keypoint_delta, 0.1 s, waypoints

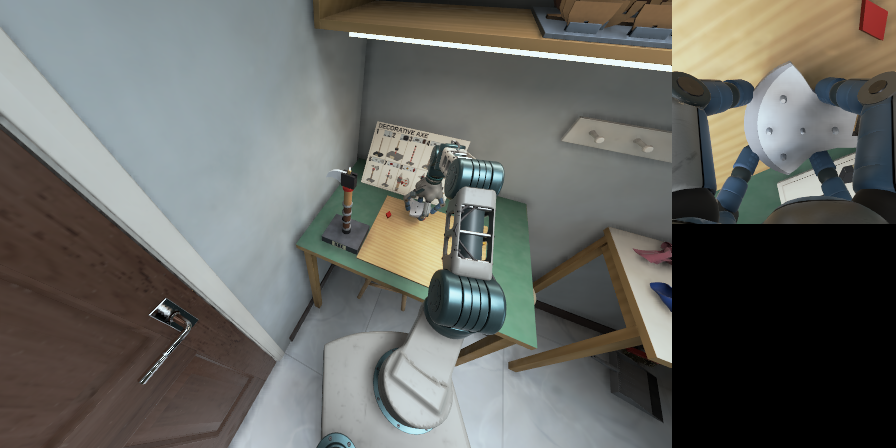R 365 697 668, 0 100 1, 19 -1 98, 81, tips 0 -49 156, 51 0 157, 0 51 157, -49 0 157. Base. Camera 773, 0 77 64, 100 0 0

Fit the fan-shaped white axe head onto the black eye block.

R477487497504499511497500484t500517496i469500490m500469490r529500491 B500500499
